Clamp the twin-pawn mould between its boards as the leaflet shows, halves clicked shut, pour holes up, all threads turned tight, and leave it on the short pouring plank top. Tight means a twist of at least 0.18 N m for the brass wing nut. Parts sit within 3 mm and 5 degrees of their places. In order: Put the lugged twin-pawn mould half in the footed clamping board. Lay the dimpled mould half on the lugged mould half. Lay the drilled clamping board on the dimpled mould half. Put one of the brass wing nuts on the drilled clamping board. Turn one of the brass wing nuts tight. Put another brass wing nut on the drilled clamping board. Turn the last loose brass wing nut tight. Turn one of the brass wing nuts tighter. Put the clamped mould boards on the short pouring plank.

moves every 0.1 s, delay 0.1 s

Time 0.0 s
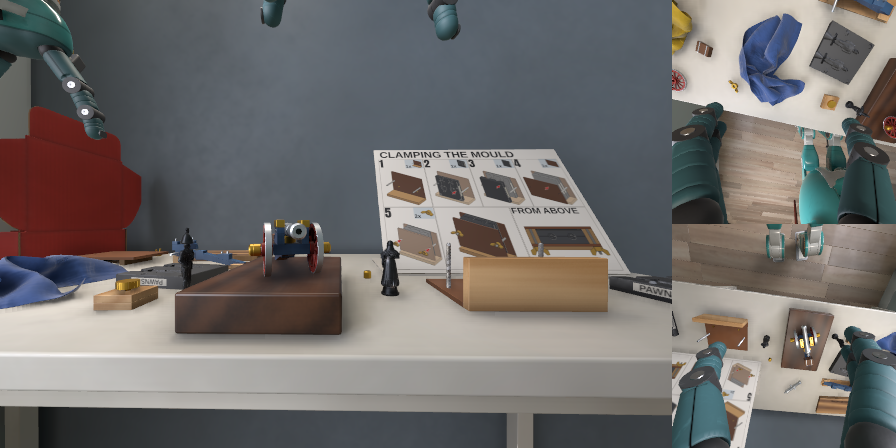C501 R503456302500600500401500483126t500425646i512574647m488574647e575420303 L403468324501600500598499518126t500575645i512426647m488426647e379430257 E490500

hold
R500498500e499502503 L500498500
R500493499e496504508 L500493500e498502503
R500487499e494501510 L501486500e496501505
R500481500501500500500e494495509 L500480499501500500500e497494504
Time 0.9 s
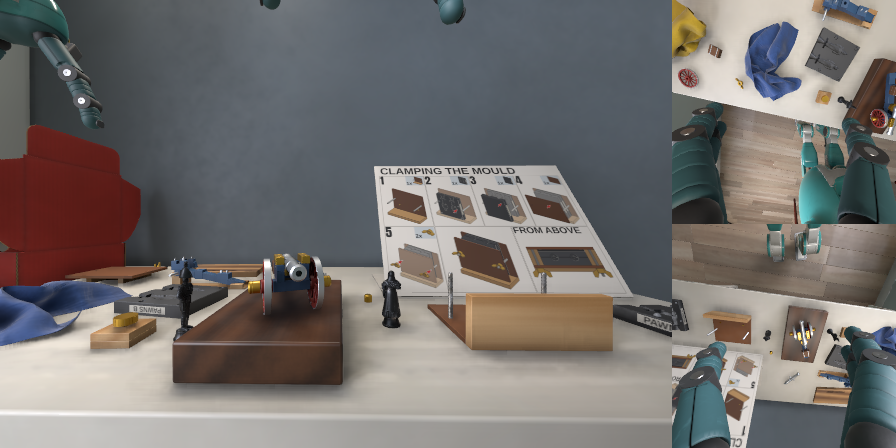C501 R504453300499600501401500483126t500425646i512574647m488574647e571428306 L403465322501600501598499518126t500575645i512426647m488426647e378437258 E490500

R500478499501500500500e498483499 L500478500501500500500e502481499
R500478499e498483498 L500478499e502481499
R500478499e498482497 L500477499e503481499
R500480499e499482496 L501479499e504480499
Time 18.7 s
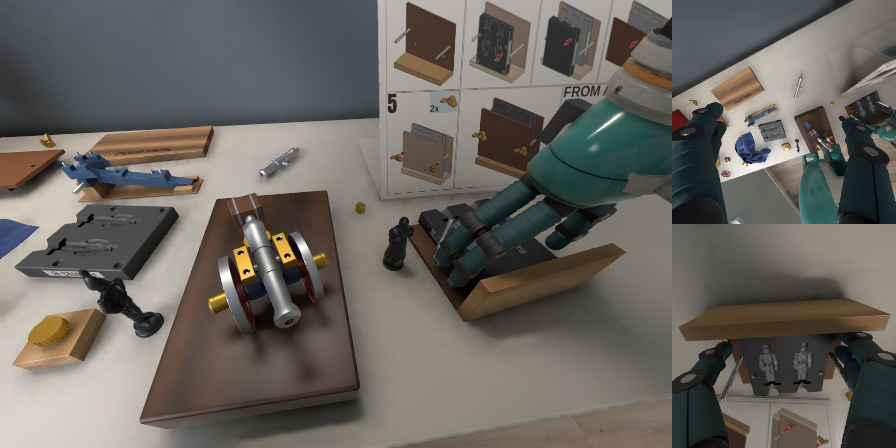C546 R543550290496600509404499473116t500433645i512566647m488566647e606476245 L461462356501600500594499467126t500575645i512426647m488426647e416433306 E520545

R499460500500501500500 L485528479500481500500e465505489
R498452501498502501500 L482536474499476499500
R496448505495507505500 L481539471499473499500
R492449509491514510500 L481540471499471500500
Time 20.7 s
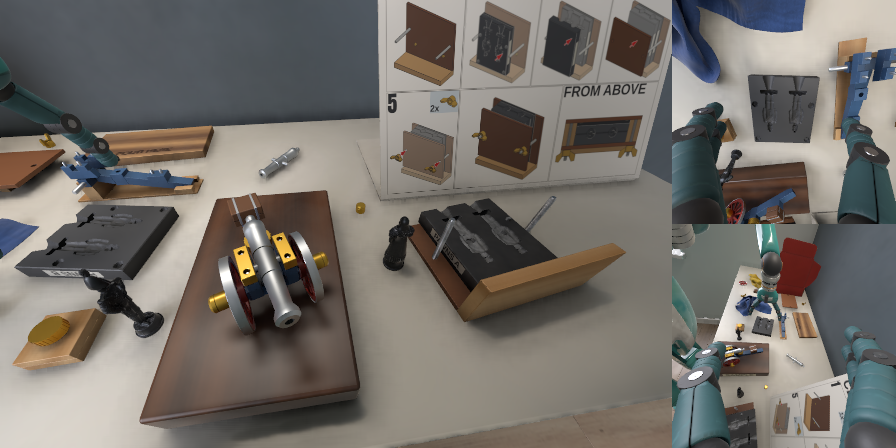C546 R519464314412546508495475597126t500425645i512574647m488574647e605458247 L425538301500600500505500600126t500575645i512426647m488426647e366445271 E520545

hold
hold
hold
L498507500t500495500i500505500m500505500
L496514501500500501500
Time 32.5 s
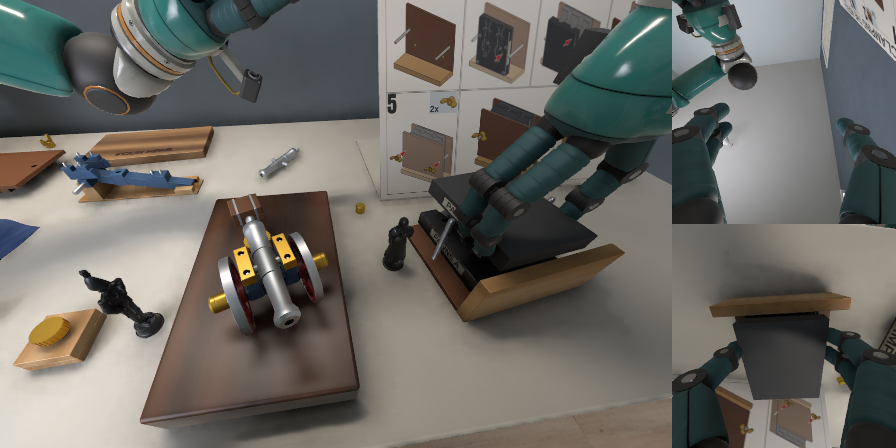C546 R542541291499600505403500474086t500446646i512550647m488550647e604470248 L492491319589455492496475597119t500569645i512433646m488433646e383482293 E520545

R500506500
hold
hold
hold
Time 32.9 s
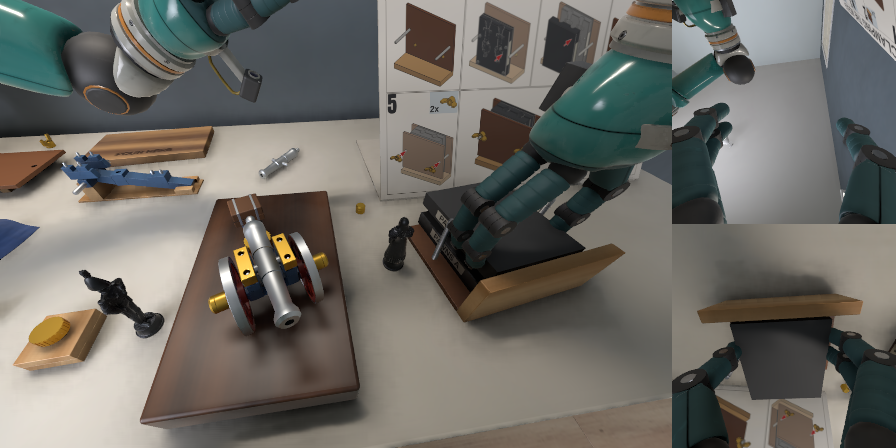C546 R542544291499600505403500474090t500445645i512551646m488551647e604472248 L492491319589455492496475597119t500569645i512433646m488433646e383482293 E520545

hold
R500501499t500543493i500467496m500468496
R501504498t500545492i500465496m500466496
R501508498499500500500t500546492m500465496
R501510499
R500509500
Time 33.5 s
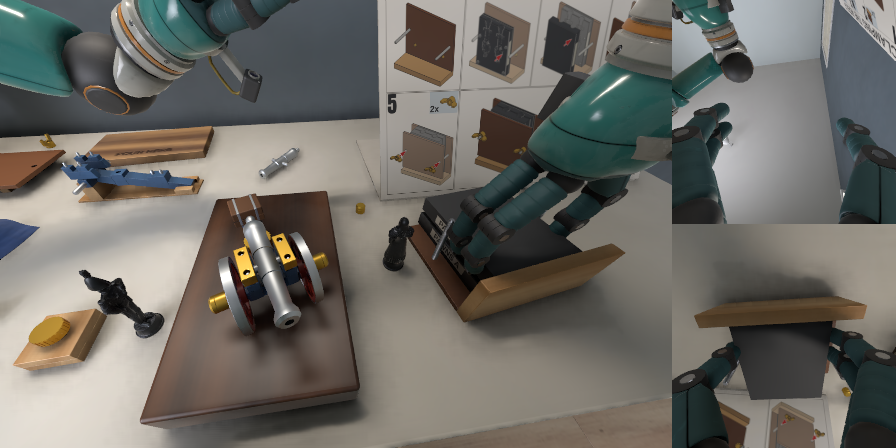C546 R542546290499600504403500474091t500444645i512552646m488552647e604473248 L492491319589455492496475597119t500569645i512433646m488433646e383482293 E520545

R500511500
R501513500
R501514500
R501515499
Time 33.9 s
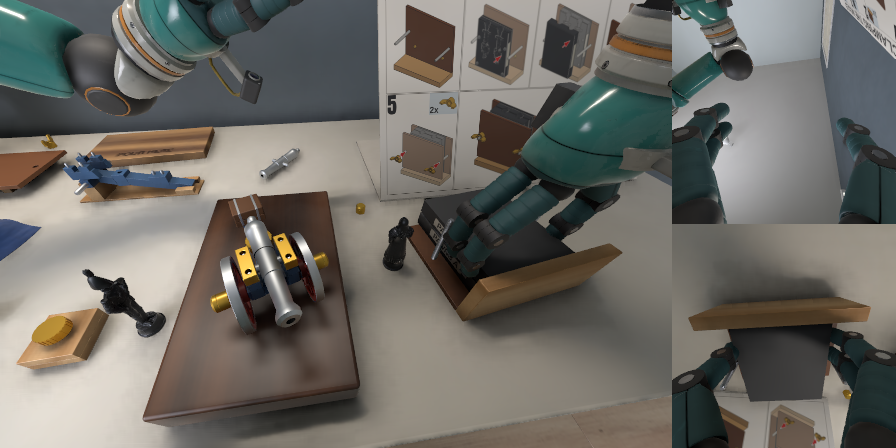C546 R542547291499600505403500474092t500443645i512552646m488552646e603474248 L492491319589455492496475597119t500569645i512433646m488433646e383482293 E520545

R501515499
hold
R501515499499500499500
hold
hold
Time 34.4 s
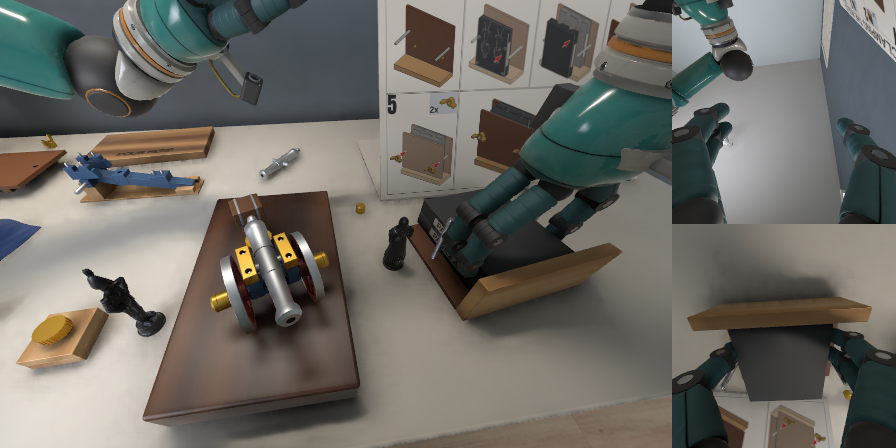C546 R542548291499600505404501474093t500443645i512552646m488553646e603474248 L492491319589455492496475597119t500569645i512433646m488433646e383482293 E520545

R501510499t500525500i500481500m500481500
R501505499t500501500i500500501m500500501
R501503499t500499500i500501500m500501500
R501501500t500498500i500502500m500502500
R500499500t500497500i500503500m500503500
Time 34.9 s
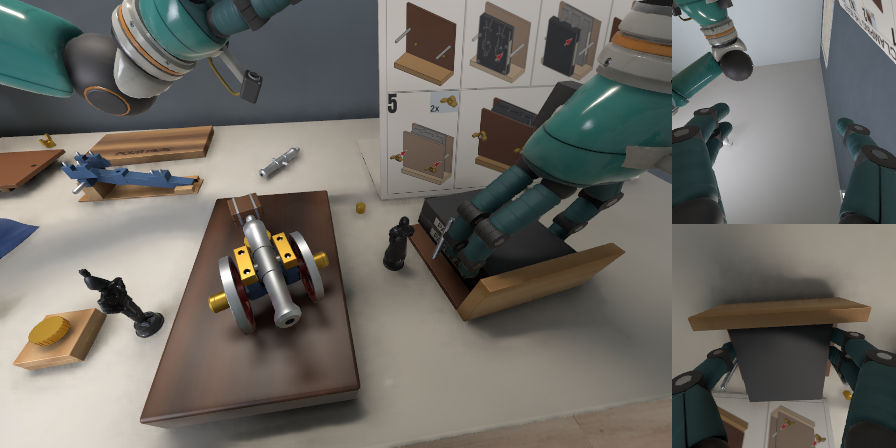C546 R542547290499600504403500474097t500440644i512554646m488554647e604474248 L492491319589455492496475597119t500569645i512433646m488433646e383482293 E520545

Rt500493500i500507500m500507500
Rt500490500i500513500m500513500
Rt500494501i500509500m500509500
Rt500498501
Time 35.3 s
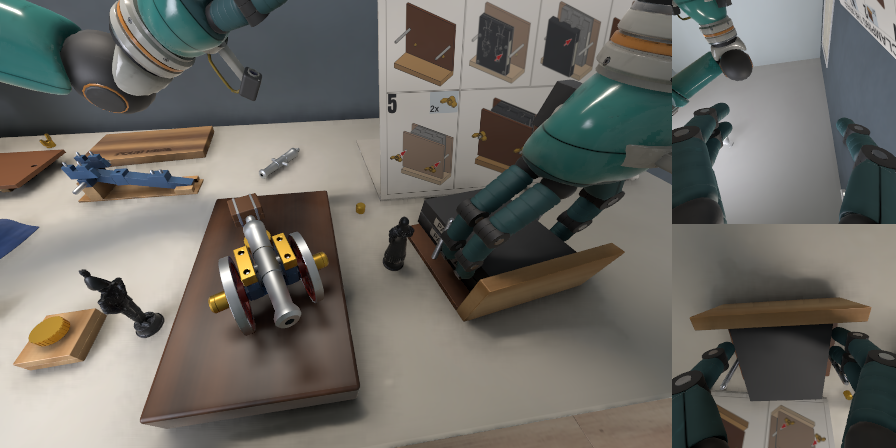C546 R542547291500600504404501474111t500434644i512562646m488562647e603474248 L492490319589455492496474597119t500569645i512433646m488433646e383481293 E520545

Rt500502501
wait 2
E502498
E519485
E547462
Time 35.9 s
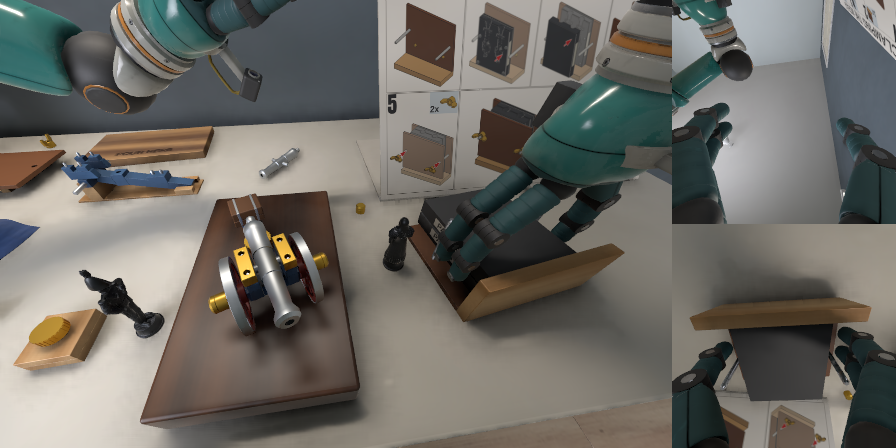C546 R542547290500600504403501474117t500433645i512566646m488566647e603474248 L493491319589455492496475597119t500569645i512433646m488433646e383481293 E520545

E575440
E588430
E578437
E550459
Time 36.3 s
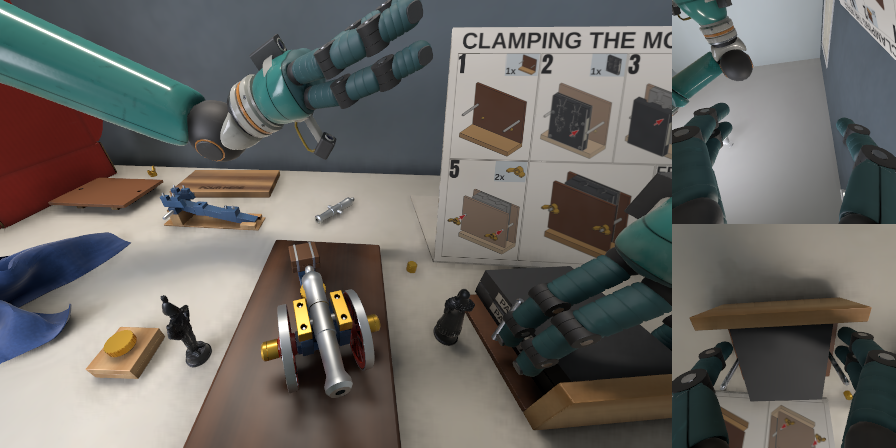C534 R556551275501600504400501499117t500433645i512566646m488566647e604478219 L515495316584455470521475594119t500569645i512433646m488433646e402485318 E535533

hold
hold
hold
hold
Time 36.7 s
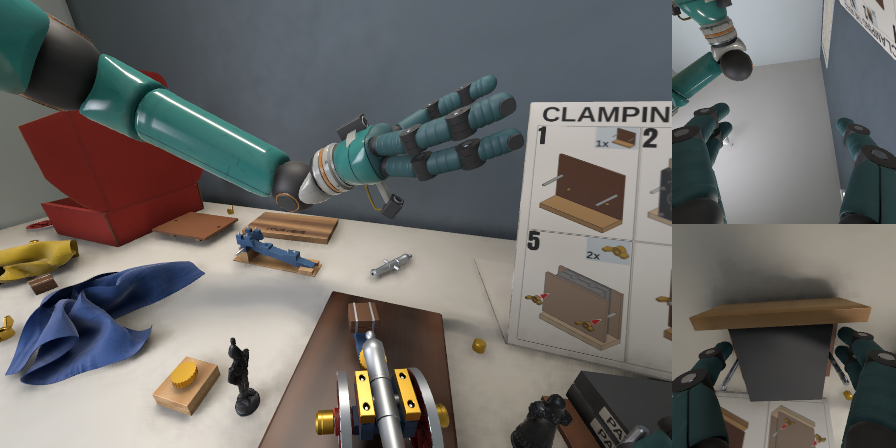C526 R563554264502600504401501516117t500433645i512566646m488566647e601481200 L529498311578455456536475590119t500569645i512433646m488433646e419488332 E545525

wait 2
Li500499500m500499500
Lt500507498i500493498m500493498
Lt500518492i500481493m500481493
Lt500528485i500471487m500472487
Lt500526483i500472484m500472484
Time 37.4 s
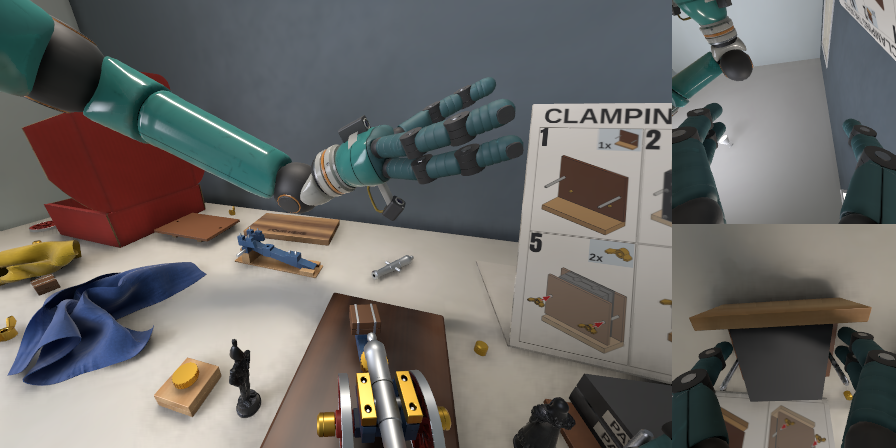C526 R563554264501600504401501516117t500433645i512566646m488566647e600481200 L529498311577455456537475590126t500579641i512421643m488421643e419488333 E545525

Lt500518487
hold
hold
hold
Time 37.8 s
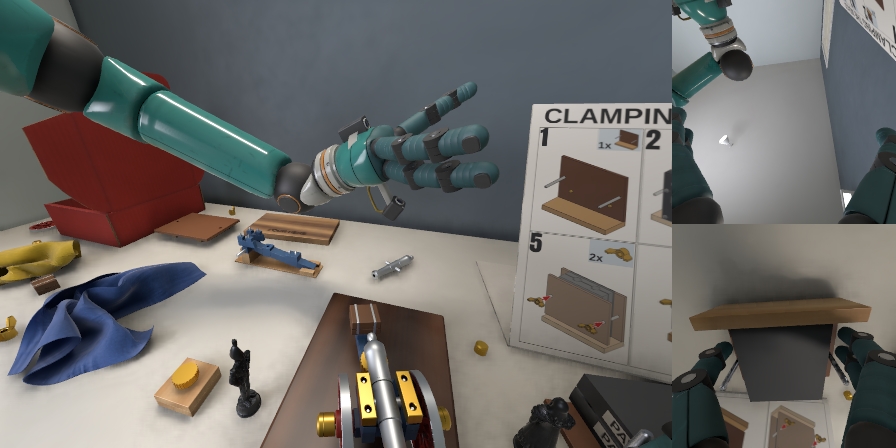C526 R563554264501600504401501516117t500433645i512566646m488566647e600481200 L529498311577455456537475590126t500602626i512399629m488399629e419488333 E545525

R500489499t500505500i500494500m500495500 L491504507504501502500t500495504i500506504m500506504
R500476499t500512500i500487500m500488500 L481508514509503505500t500488510i500513509m500513509
R500465500i500487500m500488500 L471511521514505508500t500488510i500513509m500513509
R500462500t500508500i500487500m500488500 L464514526518507510500t500497502i500500499m500500499
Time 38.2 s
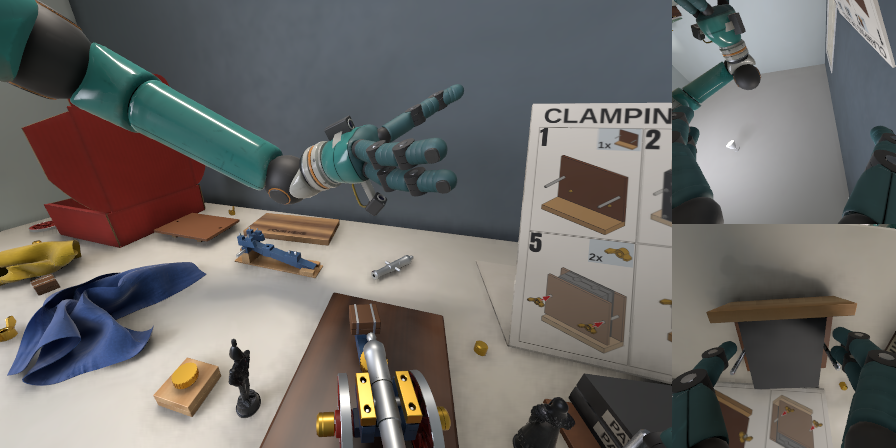C526 R563547264502600504401501517101t500440646i512558646m488559647e601478199 L524500314578463449541469586126t500595632i512406635m488406635e416485333 E545525

R500466500t500505500i500487500m500488500 L460516529520507511500t500492505i500505502m500505502
R500475500t500504500i500487500m500488500 L460516529520507511500t500496503i500504502m500504502
R500487500t500506500i500487500m500488500 L460516529520508512500t500493505i500510506m500510506e492475497
Rt500508500i500488500m500488500 L459516529521508512500t500486507i500515508m500515508
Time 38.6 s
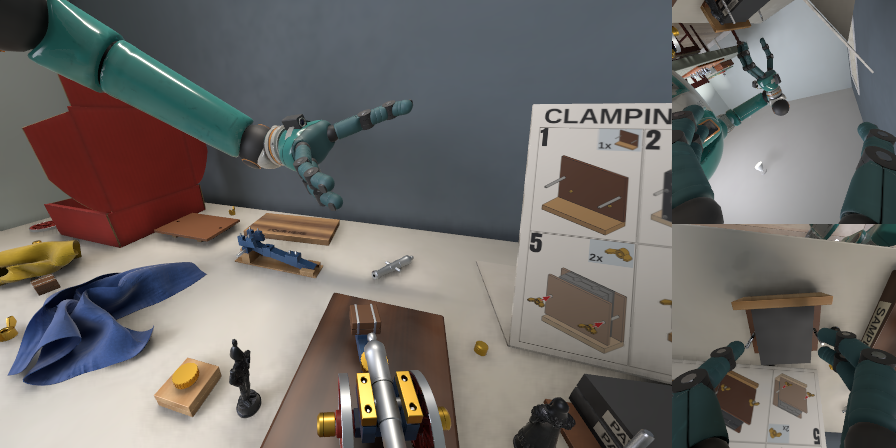C526 R563534264502600504401501517080t500447646i512543646m488545647e602470199 L507508326576494435555454569126t500588637i512412638m488412637e409473331 E545525

Rt500509500i500488500m500488500 L460516528521508511500t500477509i500521509m500521509
Rt500509500i500488500m500488500 L460516528521508511500t500503499i500497499m500497499
Rt500509500i500488500m500488500 L460516528521508512500
Rt500511500i500495500m500489500 L460516527520508512500i500487494
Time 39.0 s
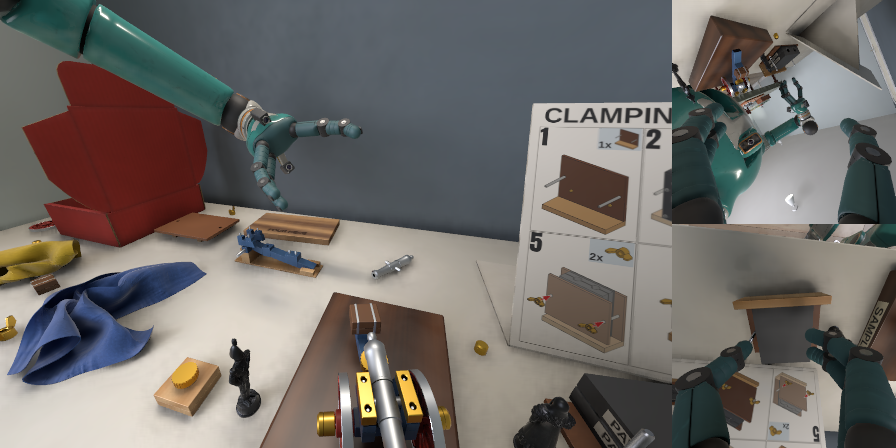C526 R563534264501600504401501517056t500457646i512529646m488531647e602470199 L488515338566528430571447546126t500577643i512423644m488423644e407466330 E545525

Rt500512500i500495500m500495500 L460516527520508512500
Rt500512500m500496500 L460516527521508512500
Rt500505500i500499500m500499500 L460516527521508511500m500499499
Rt500509498i500492498m500491498 L460517527521507511500
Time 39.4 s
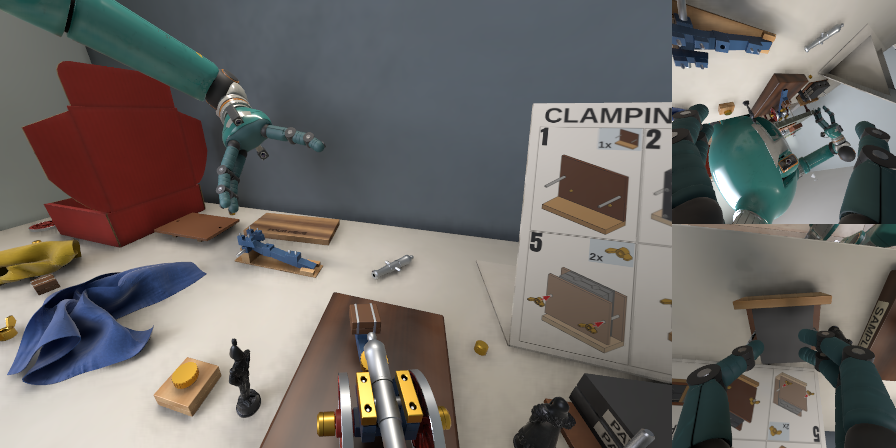C526 R563534264502600504401501517036t500470646i512523646m488524647e602470199 L470523350550560438584451521126t500587639i512414639m488414640e405462328 E545525

Rt500504500i500499500m500499500 L461517527521507512500
Rt500508498i500495499m500495499 L461516527521508512500
Rt500516495i500490497m500490497 L461517526521508512500
Rt500500501i500502501m500503501 L460517526521508512500
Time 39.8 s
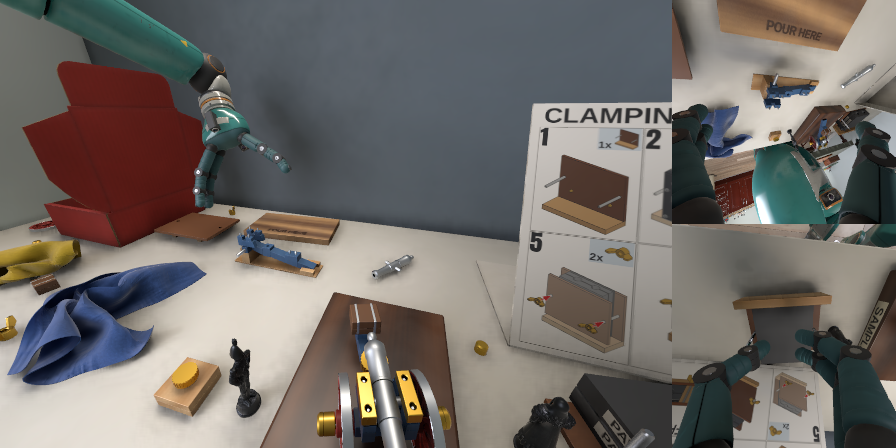C526 R563534264501600504401501517025t500477644i512519646m488519646e602470199 L452531363532584456593463497126t500587638i512414639m488414639e402459326 E545525

Rt500496502 L460518525520508512500
L461518525520507512500
Ri500504501 L463517523520507511500
Rm500501500 L466514521518506510500
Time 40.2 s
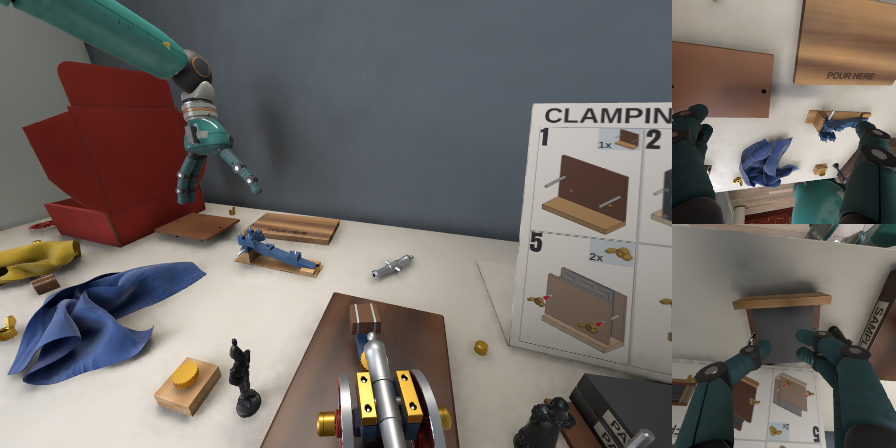C526 R563534264501600504401501517028t500477645i512521647m488522647e602470199 L435539374512598481596484479126t500587638i512414639m488414639e398456323 E545525

L474511517514505507500
L482509512510504505500
L491505506505502503500
hold
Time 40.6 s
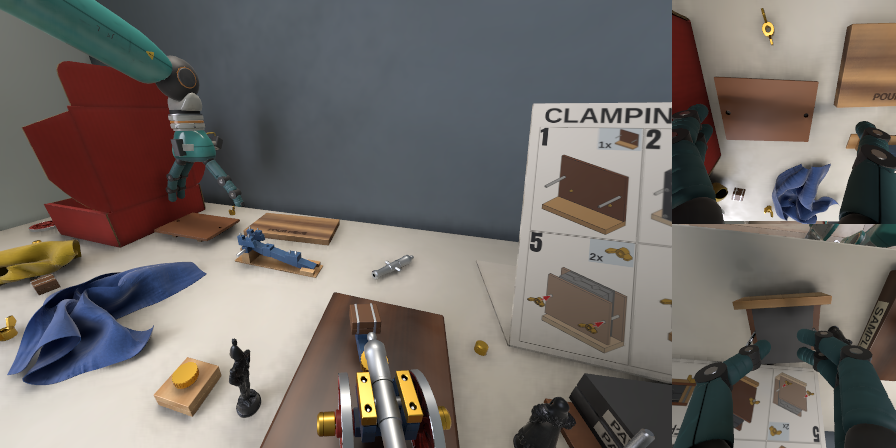C526 R563534264501600504401501517029t500476646i512522647m488522647e602470199 L424544381501600499595499470126t500587638i512414639m488414639e394455321 E545525

L500500500
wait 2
L495507501501499500500
L490515503
L489519503
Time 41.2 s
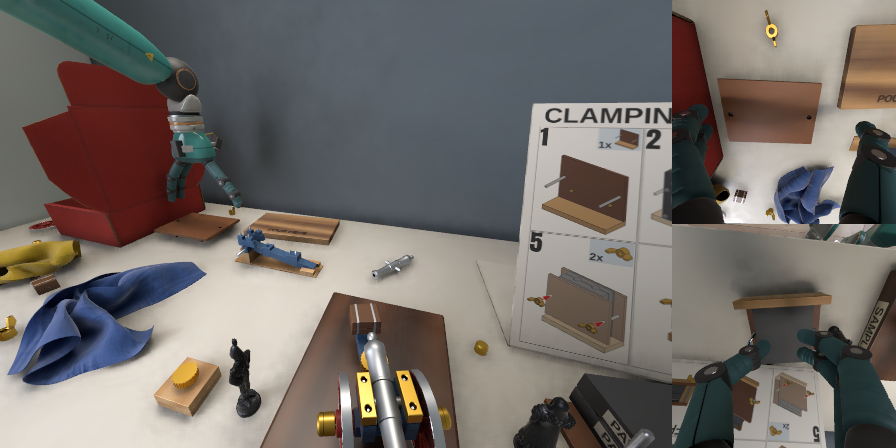C526 R563534264501600504401501517029t500476646i512522647m488522647e602470199 L423545382500600500596500471126t500587638i512414639m488414639e394455321 E545525

L491519503e505505506
Re500498500 L495519501
L498516501
L498512501
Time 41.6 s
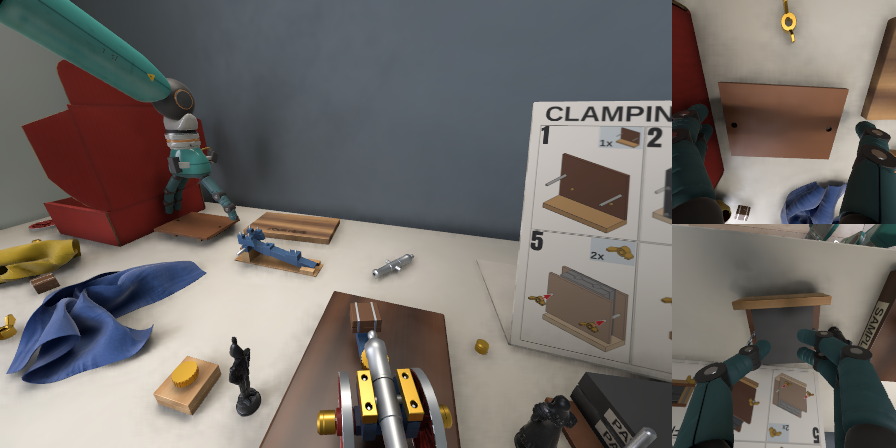C526 R563534264501600504401501517029t500476646i512522647m488522647e602470199 L419553383500600500596500471126t500587638i512414639m488414639e396457323 E545525

L499511499
L499505500
L500501500
hold
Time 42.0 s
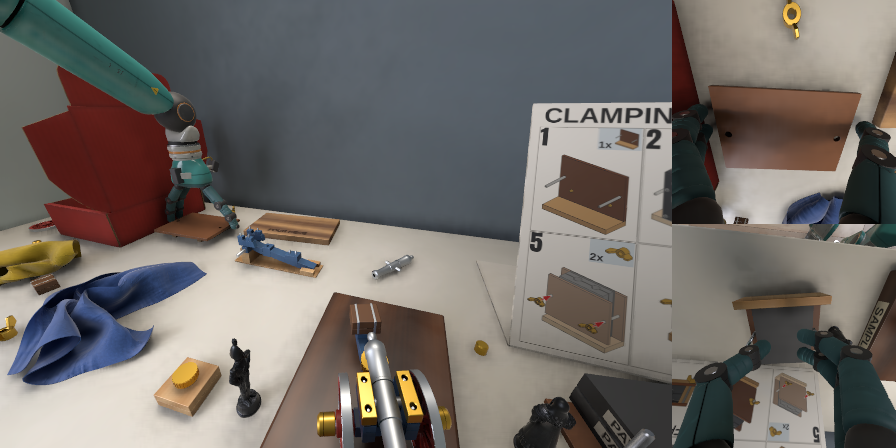C526 R563534264501600504401501517029t500476646i512522647m488522647e602469199 L419558383501600500596500471126t500587638i512414639m488414639e397459324 E545525

hold
L500499500t500493504i500504503m500504503
Li500505503m500505503
Lt500493504i500505503m500505503
L500501500i500506503m500505503
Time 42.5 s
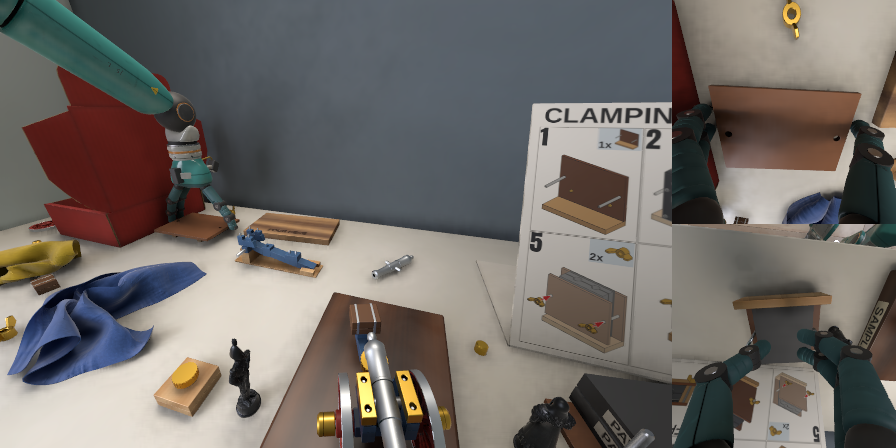C526 R563534264501600504401501517029t500476646i512522647m488522647e602469199 L419557383501600500596500471126t500582642i512417641m488417641e397459324 E545525

Lt500497502i500505503m500504503
Lt500501500m500504503
Lt500498500i500501500m500502500
Lt500491503i500505502m500506502
Lt500484505i500510503m500510503
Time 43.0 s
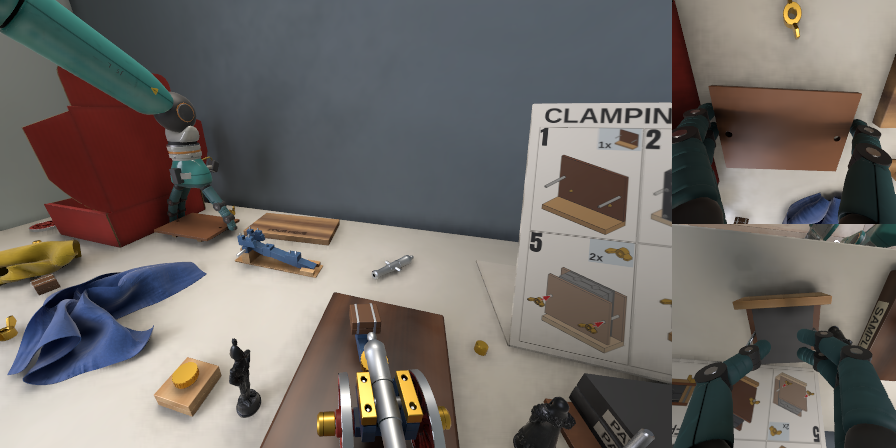C526 R563534264501600504401501517029t500476646i512522647m488522647e602469199 L419558383500600501596500471126t500581642i512420643m488420643e397459324 E545525

Lt500484506i500512504m500511504
Lt500484506i500512505m500512505
Li500512505m500512505
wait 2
E498502
E482513
E452532
